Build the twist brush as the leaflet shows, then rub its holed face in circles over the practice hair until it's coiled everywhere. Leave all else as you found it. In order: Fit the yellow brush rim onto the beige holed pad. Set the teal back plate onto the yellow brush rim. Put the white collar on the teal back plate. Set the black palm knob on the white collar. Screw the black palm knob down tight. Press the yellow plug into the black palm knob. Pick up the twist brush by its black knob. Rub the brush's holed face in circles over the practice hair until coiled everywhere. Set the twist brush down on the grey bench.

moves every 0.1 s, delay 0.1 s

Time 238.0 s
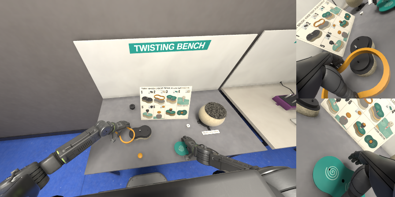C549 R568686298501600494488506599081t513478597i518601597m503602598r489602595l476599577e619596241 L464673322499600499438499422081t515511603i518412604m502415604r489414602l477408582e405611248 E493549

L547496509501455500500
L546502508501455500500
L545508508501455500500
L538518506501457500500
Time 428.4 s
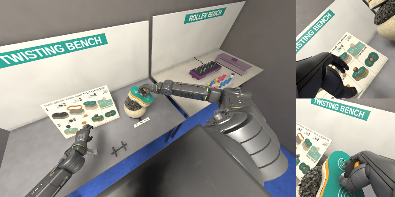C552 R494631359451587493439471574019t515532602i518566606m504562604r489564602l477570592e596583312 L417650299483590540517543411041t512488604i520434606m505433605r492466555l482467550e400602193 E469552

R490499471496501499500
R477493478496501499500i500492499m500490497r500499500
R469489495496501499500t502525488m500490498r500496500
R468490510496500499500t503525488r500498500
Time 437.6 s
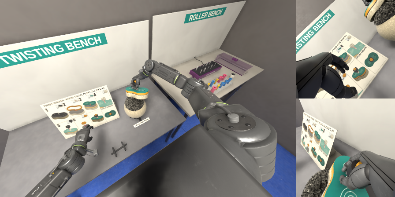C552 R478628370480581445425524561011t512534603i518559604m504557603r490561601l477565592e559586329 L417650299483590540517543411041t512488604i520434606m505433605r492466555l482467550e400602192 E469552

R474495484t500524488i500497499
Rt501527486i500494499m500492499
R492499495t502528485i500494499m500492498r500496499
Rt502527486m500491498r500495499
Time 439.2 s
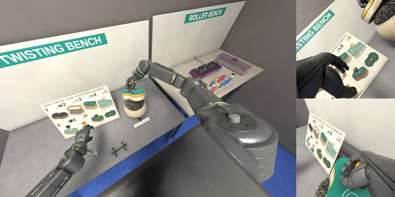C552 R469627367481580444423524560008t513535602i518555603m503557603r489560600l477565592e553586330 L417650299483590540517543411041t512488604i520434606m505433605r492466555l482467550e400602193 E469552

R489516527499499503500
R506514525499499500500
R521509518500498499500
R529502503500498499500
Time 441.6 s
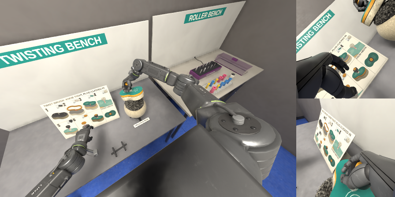C552 R464628364496582444415527546004t513538601i518554603m504555602r490559599l477565592e542582332 L417650299483590540517543411041t512488604i520434606m505433605r492466555l482467550e400602193 E469552

R491514525500497499500
R510509524501497499500
R524503517501497499500i500499500r501497500
R531496503502497499500
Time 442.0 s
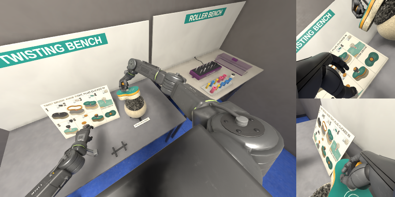C552 R461631371500582443414529542003t515538601i517553603m504555603r490560600l477565592e532579332 L418650299483590540517543411041t512488604i520434606m505433605r492466555l482467550e401602193 E469552

R531491489502497499500e542500506
R521489473501497499500r502495499e546500504
R507489464501497499500
R489495464500497499500
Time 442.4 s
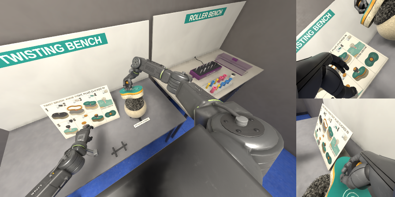C552 R468628366503584445413529540003t514538601i517553603m504555603r490561600l477565592e544579333 L418650299483590540517543411041t512488604i520434606m505433605r492466555l482467550e400601192 E469552

R474501470500496499500
R467509486500496498500
R467514502
R479515517500497499500
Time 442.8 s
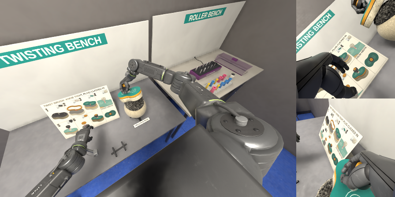C552 R461628361506584446412530537003t513538601i517553603m504555603r491560600l477565592e537580333 L417650299483590540517543411041t512488604i520434606m505433605r492466555l482467550e400602193 E469552

R493512525501497499500
R511506524501497499500
R524500517502497499500i500498499
R531493503502497500500e529498507
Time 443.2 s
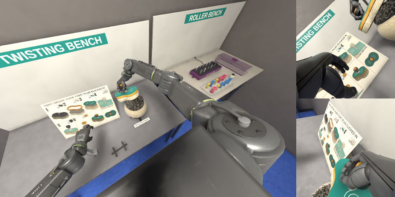C552 R459632368509584446411532534003t515538601i517553603m504555603r491560600l477565592e528577332 L418650299483590540517543411041t512488604i520434606m505433605r492466555l482467550e401602193 E469552

R532489488502497500500e547498509
R522489473502497500500e549498507
R508491463501497499500
R490497463501497499500
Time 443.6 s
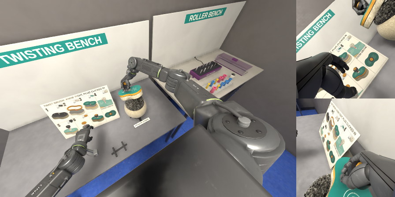C552 R466628365511585449410531532002t514538601i517551602m504555603r491561600l477565592e541577334 L418650299483590540517543411041t512488604i520434606m505433605r492466555l482467550e400602192 E469552

R478504468500497498500
R478506479
hold
hold
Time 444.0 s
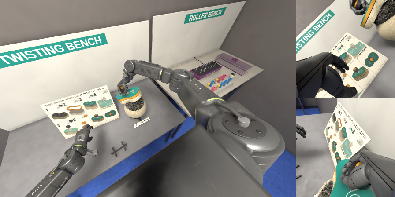C552 R461629357514586451410532530002t513538601i517551602m504555603r491560600l477565592e539577334 L418650299483590540517543411041t512488604i520434606m505433605r492466555l482467550e401602193 E469552

hold
hold
hold
R490506503497502504500
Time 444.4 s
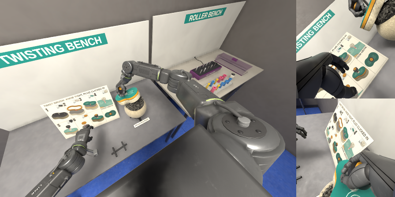C552 R460629356514586450410532529002t513538601i517551602m504555603r491560600l477565592e539577334 L418650299483590540517543411041t512488604i520434606m505433605r492466555l482467550e400602193 E469552

R481511509495502506500
R483513518
R493511525498500504500
R510505524500499502500
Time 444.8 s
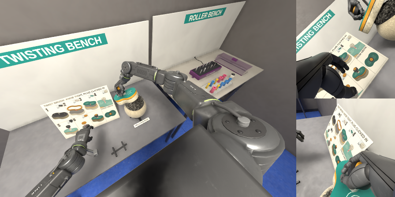C552 R455631359510584447409530529002t514538601i517551602m504555603r491560600l477565592e529578332 L418650299483590540517543411041t512488604i520434606m505433605r492466555l482467550e400602193 E469552

R524498517501498501500
R532492502502498500500
R534490487502498500500
R524491472502497500500
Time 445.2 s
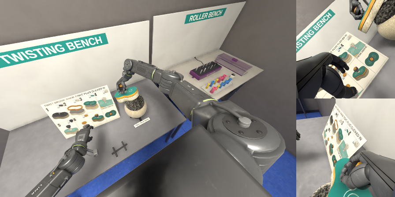C552 R461630364511585448408529528002t515539601i517551602m504555603r491560600l477565592e536578333 L418650299483590540517543411041t512488604i520434606m505433605r492466555l482467550e401602193 E469552

R510494462e534503502
R492502462501497499500
R479508469
R472514486500497499500
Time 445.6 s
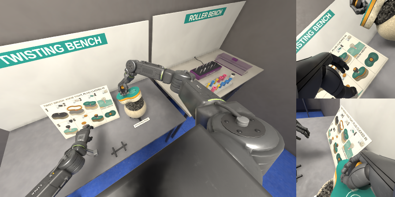C552 R462628355513586451408528526002t513538601i517551602m504555603r491560600l477565592e542578334 L417650299483590540517543411041t512488604i520434606m505433605r492466555l482467550e400602193 E469552

R472516502500498499500
R481514518500498500500
R495510526501498500500
R512502525501498500500
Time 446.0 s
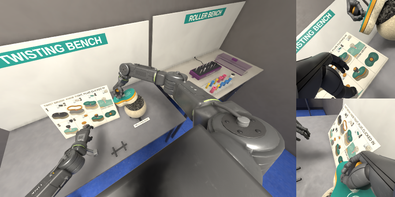C552 R454632357516586452407530523002t514539601i517551602m504555602r491560600l477565592e530579332 L418650299483590540517543411041t512488604i520434606m505433605r492466555l482467550e401602193 E469552

R526496518502498500500
R533491502502498500500
R534490487502497501500
R524492471502497500500e542502504
